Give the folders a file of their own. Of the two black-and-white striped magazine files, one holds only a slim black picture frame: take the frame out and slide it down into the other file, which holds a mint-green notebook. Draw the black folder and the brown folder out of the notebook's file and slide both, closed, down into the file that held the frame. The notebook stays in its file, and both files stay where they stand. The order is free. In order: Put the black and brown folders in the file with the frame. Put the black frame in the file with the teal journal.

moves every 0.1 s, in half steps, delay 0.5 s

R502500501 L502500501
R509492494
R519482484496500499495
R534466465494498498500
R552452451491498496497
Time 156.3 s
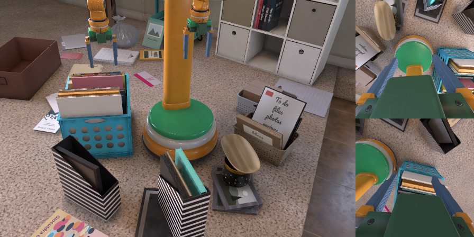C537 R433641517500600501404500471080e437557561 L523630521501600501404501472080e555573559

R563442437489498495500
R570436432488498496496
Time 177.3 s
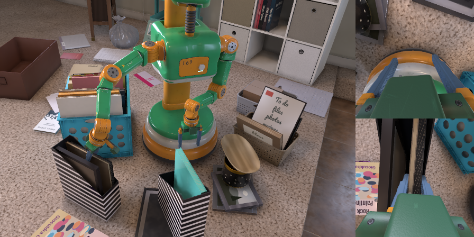C537 R417726474465591522552500585025e441645504 L523748521501600501404501472080e555691559

R502498501500500500510
hold
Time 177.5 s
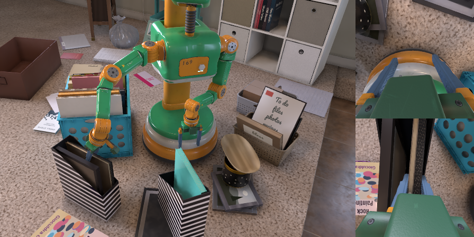C537 R417726474465591522552500585025e441645504 L523748521501600501404501472080e555691559

hold
hold
hold
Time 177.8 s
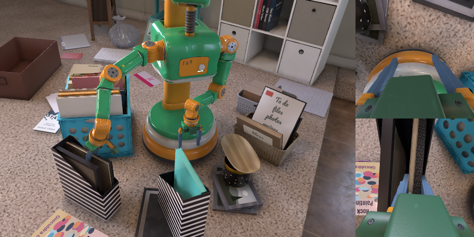C537 R417726473465591522552500585025e441645504 L523748521501600501404501472080e555691559

R504492501498500499500
R509482497
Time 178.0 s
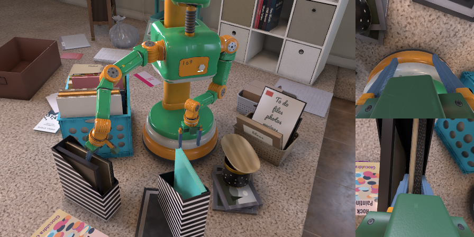C537 R417726473465591522552500585035e441645504 L523748521501600501404501472080e555691559

R515464493
R520446489
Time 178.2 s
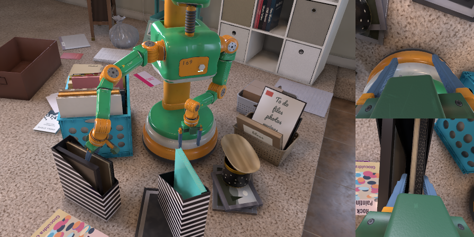C537 R417726473465591522552500585035e441645504 L523748521501600501404501472080e555691559

R524436487
R520436485497500500503
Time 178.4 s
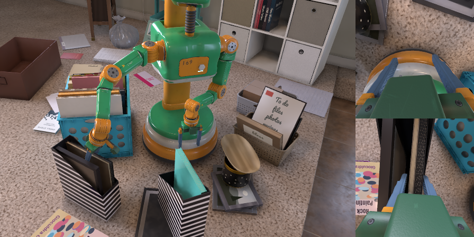C537 R418726473465591522552500585035e441645504 L523748521501600501404501472080e555691559

R501446471486498500500
R476462457473496496500
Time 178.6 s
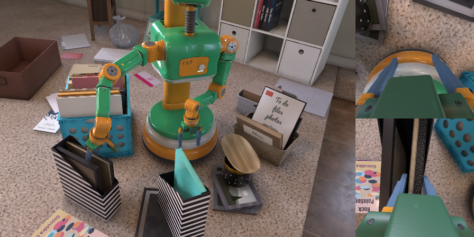C537 R419724473466592521552500585035e441644504 L523748521501600501404501472080e555691559

R468478456471496497500
R472486466475496497500
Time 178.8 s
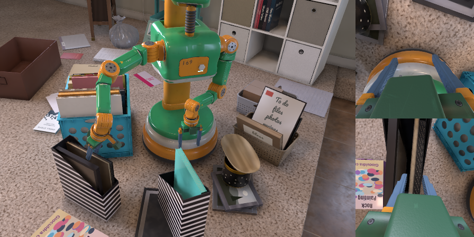C537 R421716471466592521552500585035e440640505 L523748521501600501404501472080e555691559

R485494483486498500500
R495496494
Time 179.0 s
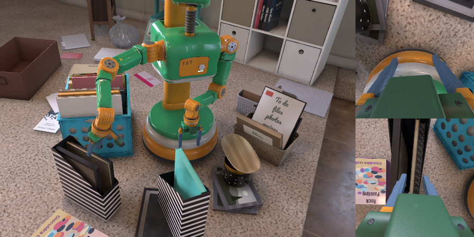C537 R422710468466593517552504585038e438638506 L523748521501600501404501472080e555691559

hold
hold
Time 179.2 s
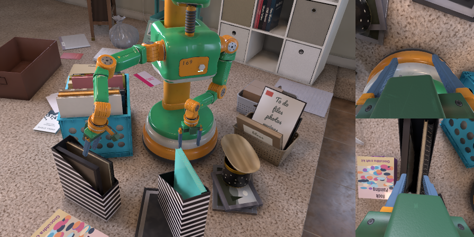C537 R418708464468594506551512585038e436637509 L523748521501600501404501472080e555691559

hold
hold
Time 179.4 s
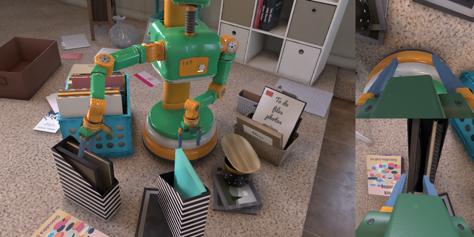C537 R417707461468595501550516585038e434637510 L523748521501600501404501472080e555691559

hold
R500498503
hold
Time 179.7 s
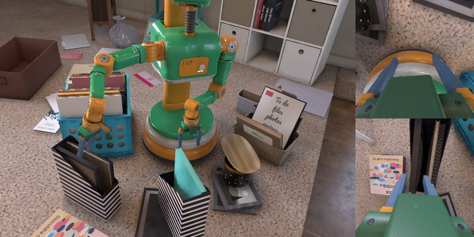C537 R416707461468595500550517585038e434637510 L523748521501600501404501472080e555691559

hold
R494514501505502506500
R488528504511502512500
R483540503510502514500
R481544503508502510500
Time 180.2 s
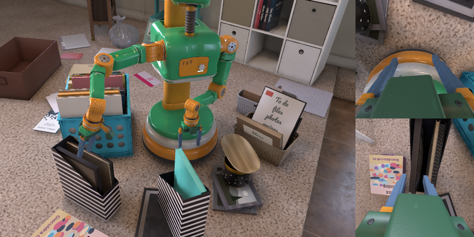C537 R416707461468595500550517585038e434637510 L523748521501600501404501472080e555691559

R479548505
R479546505
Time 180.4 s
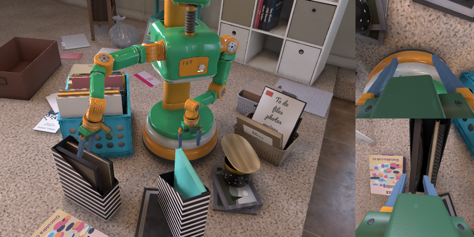C537 R416707461468595500550517585038e434637510 L523748521501600501404501472080e555691559

R482538505
R488530506500500500491
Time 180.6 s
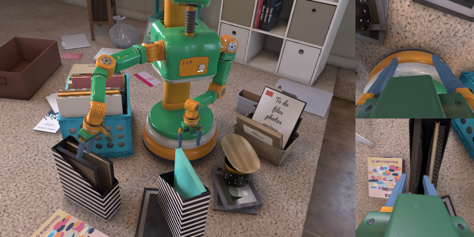C537 R415711462463593506550515585038e439639506 L523748521501600501404501472080e555691559

R498518510504500498500
R506508516506500495488
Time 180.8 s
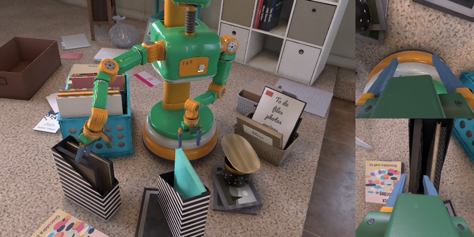C537 R412716462460591508550514585038e441643504 L523748521501600501404501472080e555691559

R510500517506500495500
R510498514507500497478
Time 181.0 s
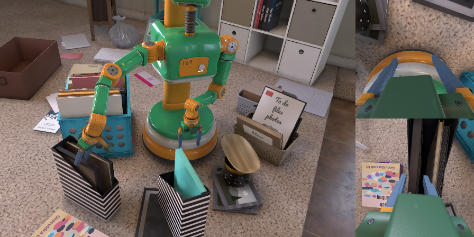C537 R410721463460591509550514585038e443645503 L523748521501600501404501472080e555691559

R506496509
R501494506
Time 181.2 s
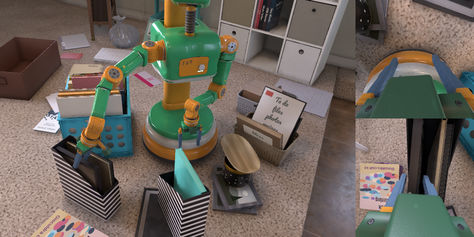C537 R409724463460591509550514585029e444647503 L523748521501600501404501472080e555691559

R500494503500500500500
hold
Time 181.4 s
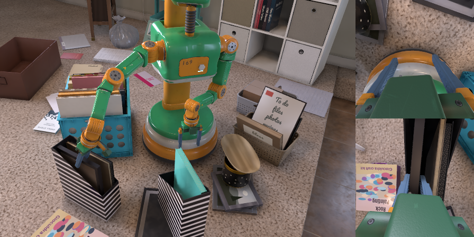C537 R410724464461592511551511585022e444647503 L523748521501600501404501472080e555691559

hold
hold
